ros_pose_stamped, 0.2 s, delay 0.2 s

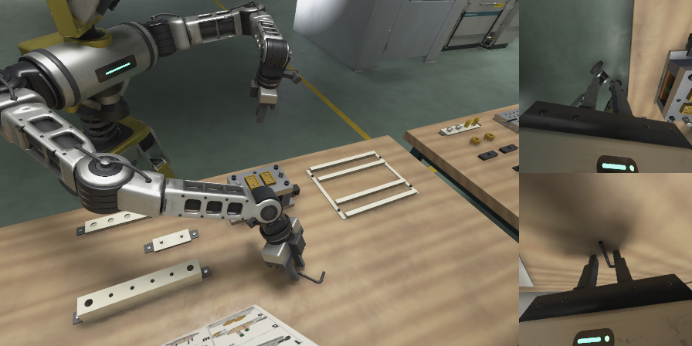R 684 -110 18, 50 0 -87, -1 100 0, 28. L 405 223 165, -16 8 -98, 52 -84 -15, 24. Base. Camera 696 -438 627, -27 66 -70, 89 45 8
right_pose: {position: {x: 0.6845, y: -0.1100, z: 0.0182}, orientation: {x: -0.003, y: 0.966, z: 0.001, w: 0.259}}
right_gripper: {position: 0.0279}
left_pose: {position: {x: 0.4053, y: 0.2228, z: 0.1651}, orientation: {x: -0.957, y: -0.276, z: 0.064, w: 0.062}}
left_gripper: {position: 0.0237}
base: {forward: 0.0000, left: 0.0000, turn_left: 0.000}

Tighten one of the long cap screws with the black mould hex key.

right_pose: {position: {x: 0.6845, y: -0.1100, z: 0.0157}, orientation: {x: -0.003, y: 0.966, z: 0.001, w: 0.259}}
right_gripper: {position: 0.0009}
left_pose: {position: {x: 0.4408, y: 0.1507, z: 0.1788}, orientation: {x: -0.789, y: -0.575, z: 0.197, w: 0.093}}
